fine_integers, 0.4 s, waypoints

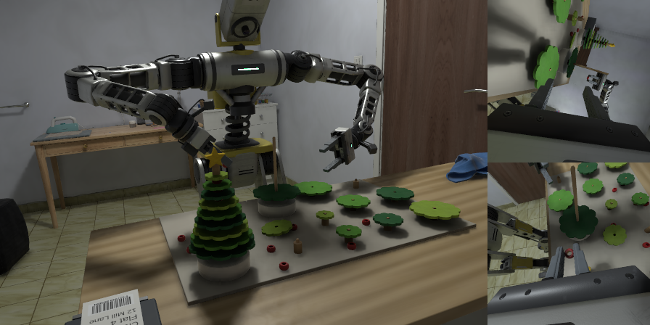R 364 -186 163, 0 71 -71, 100 0 0, 18. L 327 153 108, 32 -91 -27, 9 -26 96, 58. Base. Camera 1219 -460 377, -91 34 -24, 37 93 -6
36403,-18604,16279,-17616,-17619,-7300,1802,32685,15303,10832,18257,3160,2338,5768,0,0,0

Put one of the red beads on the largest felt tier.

40060,-7792,24059,-17623,-17592,-7333,1012,32239,16355,9216,18282,3202,2406,5768,4,2,0
